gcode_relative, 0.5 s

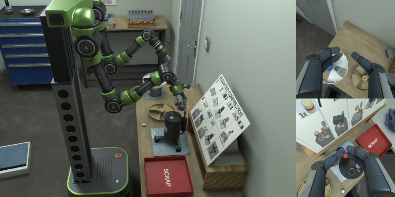R 572 -283 1077, 29 -44 -85, -55 -80 23, 7, tips 0 -13 146, 12 10 146, -12 12 147. L 543 191 1119, 47 24 -85, 46 -89 0, 29, tips 0 23 146, 12 -22 146, -12 -22 147. Base. Camera 284 -1480 2017, 6 81 -59, 100 -7 1

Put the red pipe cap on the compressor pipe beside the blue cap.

T1 G91 G1 X0.4 Y-5.2 Z0.2 A0.3 B-0.3 C-0.9 S0.0
T1 M100 (thumb) 0.0 2.8 -0.5
T1 M100 (index) 0.0 -1.5 -0.1
T1 M100 (middle) 0.0 -0.9 0.0
T2 G91 G1 X0.0 Y-0.4 Z0.1 A0.0 B0.0 C0.0 S29.0
